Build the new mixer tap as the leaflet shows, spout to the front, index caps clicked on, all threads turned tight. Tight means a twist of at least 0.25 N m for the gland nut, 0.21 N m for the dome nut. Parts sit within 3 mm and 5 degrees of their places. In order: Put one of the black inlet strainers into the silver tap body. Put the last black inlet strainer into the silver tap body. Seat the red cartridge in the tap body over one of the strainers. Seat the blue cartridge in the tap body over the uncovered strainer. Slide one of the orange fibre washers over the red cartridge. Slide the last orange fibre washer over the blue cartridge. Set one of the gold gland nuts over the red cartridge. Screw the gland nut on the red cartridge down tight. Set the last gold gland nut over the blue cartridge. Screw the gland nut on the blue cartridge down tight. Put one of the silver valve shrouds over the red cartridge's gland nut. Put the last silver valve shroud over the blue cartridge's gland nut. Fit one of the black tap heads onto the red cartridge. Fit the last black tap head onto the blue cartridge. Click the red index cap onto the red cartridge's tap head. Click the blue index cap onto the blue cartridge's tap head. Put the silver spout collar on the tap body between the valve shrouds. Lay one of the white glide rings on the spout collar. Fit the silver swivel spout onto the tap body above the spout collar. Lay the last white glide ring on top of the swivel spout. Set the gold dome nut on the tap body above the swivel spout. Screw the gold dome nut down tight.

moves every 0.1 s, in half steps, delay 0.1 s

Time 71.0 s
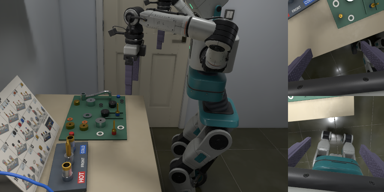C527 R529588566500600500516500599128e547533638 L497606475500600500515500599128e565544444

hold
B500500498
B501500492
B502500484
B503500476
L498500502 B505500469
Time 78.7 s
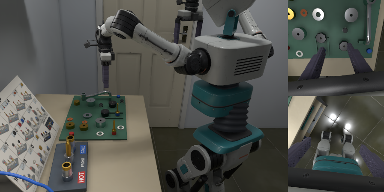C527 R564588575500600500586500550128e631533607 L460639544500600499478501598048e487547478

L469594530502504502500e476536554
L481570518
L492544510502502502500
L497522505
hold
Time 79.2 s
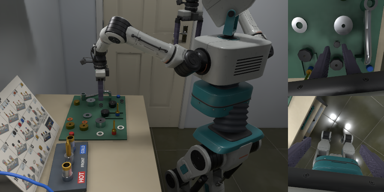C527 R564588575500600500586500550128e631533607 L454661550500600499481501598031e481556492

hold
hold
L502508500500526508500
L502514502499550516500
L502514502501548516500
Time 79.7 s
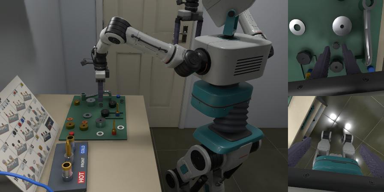C527 R564588575500600500586500550128e631533607 L454663551495600500495500600031e481555492

L500512500502536512500
L498512500501520506500
L498516500
L500522500
L502524500500500500469
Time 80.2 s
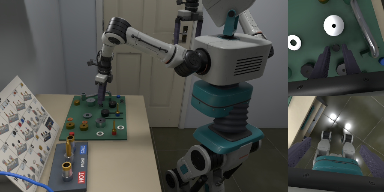C527 R564588575500600500586500550128e631533607 L454667551488599503518500598031e481556491

L500514500
hold
L500500500
hold
hold
L500482498
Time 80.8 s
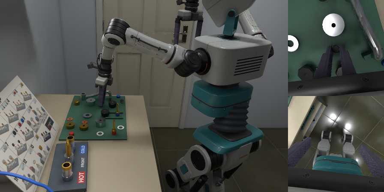C527 R564588575500600500586500550128e631533607 L454670551488599502518500598019e481557492

L500464492
L501454463e513480451
L503454432e520480423
L506460413e528482411
L506470405498502500500e534480414
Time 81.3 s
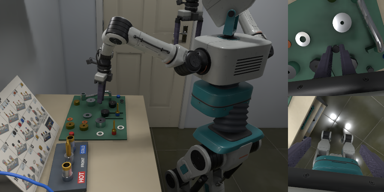C527 R564588575500600500586500550128e631533607 L454661543488599503518499598019e484554481

L504474395496504501500e546472420
L504478385496504499500e556460430
L504480375498504498500e567454436
L502480371498506500500
L501482369
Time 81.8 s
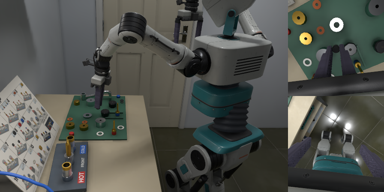C527 R564588575500600500586500550128e631533607 L456654513488599504521499598019e498545459

L501484369498504498500
L499486370498506498500
L497488370498506500500
L497488368498504500500
L495490369498504498500
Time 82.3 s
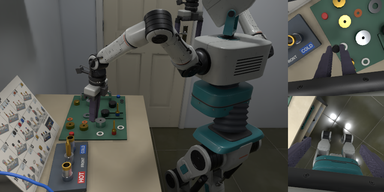C527 R564588575500600500586500550128e631533607 L456649478488599504527499596019e518541442

L494492371498506498500
L492494371498506500500
L490496372498506500500
L485498370
L477500378498504500500e495534483
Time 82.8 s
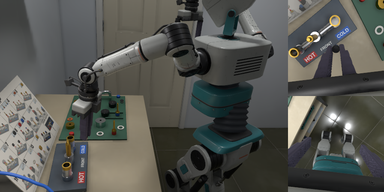C527 R564588575500600500586500550128e631533607 L455647442489599505531499595019e530548431

L469504390
L465508413
L465510448
L473508475
L484504493
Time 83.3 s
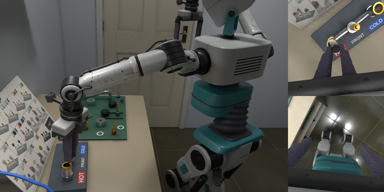C527 R564588575500600500586500550128e631533607 L447649415489599506533498594019e525559428

hold
hold
hold
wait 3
L498500500
hold
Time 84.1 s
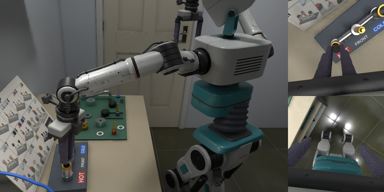C527 R564588575500600500586500550128e631533607 L445649414489599504533500594019e523560428

hold
hold
L500506500
L498510500
L498512500
L500512500
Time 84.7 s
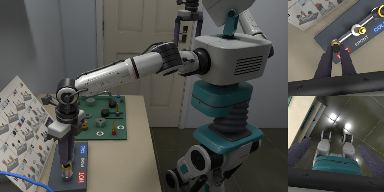C527 R564588575500600500586500550128e631533607 L445651414489599505533499594019e522561428

L502514500
L500516500
hold
L500504500
L500500500
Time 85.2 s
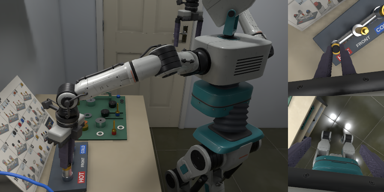C527 R564588575500600500586500550128e631533607 L445654414489599504533500594019e522563428

hold
L500500500500500500511
hold
hold
hold
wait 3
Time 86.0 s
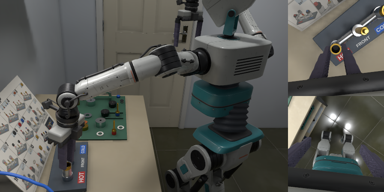C527 R564588575500600500586500550128e631533607 L445654414489599504533500594030e522563428

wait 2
Le508518490
Le513534483
L500500500e513534485
Le512532488
hold
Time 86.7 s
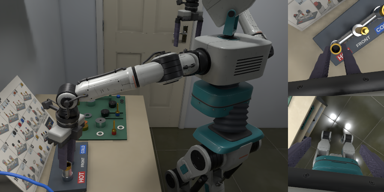C527 R564588575500600500586500550128e631533607 L445654414489599504533500594030e524568425

hold
L502484508
L505468524500498500500
L514464554498494498500
L523466587498492498500
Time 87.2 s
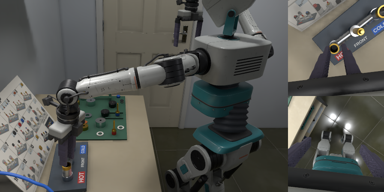C527 R564588575500600500586500550128e631533607 L445651417489599504532500595030e526568425

L527474611500490498500
L529482621501490496500
L530488625501490496500
L530492625502490498500e490478512
L532494626502490498500e480484514
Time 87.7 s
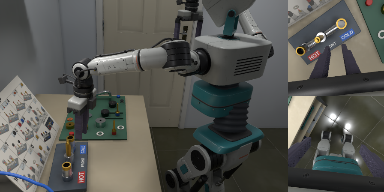C527 R564588575500600500586500550128e631533607 L453644446491600501524501597030e529557427

L532498626501490496500
L530502627501490496500
L530502627501488496500
L532504624502488498500
L532506624502490498500
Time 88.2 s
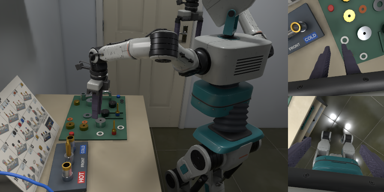C527 R564588575500600500586500550128e631533607 L461643481493600500514501599030e519553434

L530508625502490498500
L530510625501490496500
L530512627503488495500
L530514623504488497500
L527514609502490498500
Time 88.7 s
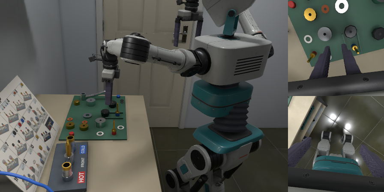C527 R564588575500600500586500550128e631533607 L470646516496600499504501600030e496562447

L523514597502492498500
L522518595502492498500
L527524607502492498500e467638612
L529530617502492500500e479596626
L527538611500492500500e489560614
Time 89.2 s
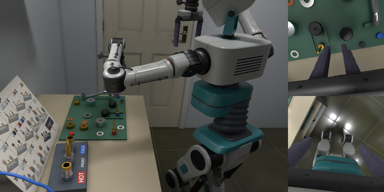C527 R564588575500600500586500550128e631533607 L476651545499600500495500600030e480600472

L525544589500492498500e499538588
L514540554502494500500e505528548
L507534525
L504520509
L502506502502500500500
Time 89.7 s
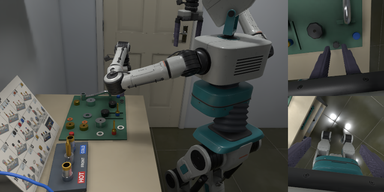C527 R564588575500600500586500550128e631533607 L481661565499600499488500599030e479611492

hold
hold
L502512498501500484500
L504524497502498469500
L502520498504498477500
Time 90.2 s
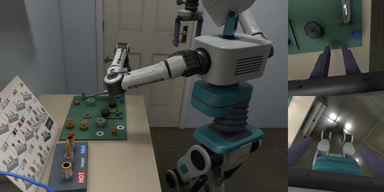C527 R564588575500600500586500550128e631533607 L482663565504600500488500599030e479612492

L502514498
L502518500
L500528500500500500470
L500520500
L500508500
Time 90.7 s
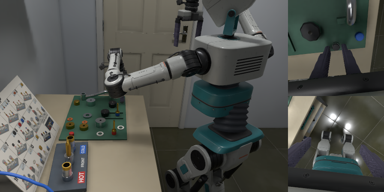C527 R564588575500600500586500550128e631533607 L482669565515599502487500599030e480613489

hold
hold
hold
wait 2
L500484498500502500500
L497464493
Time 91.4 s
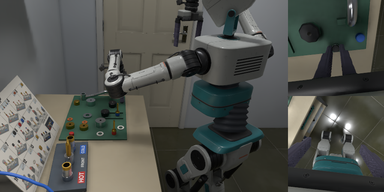C527 R564588575500600500586500550128e631533607 L482670565515599502487500599019e480614489

L486452470500504500500
L477450441500508500500
L467456415500512500500
L460464396498514498500
L456470386498514498500
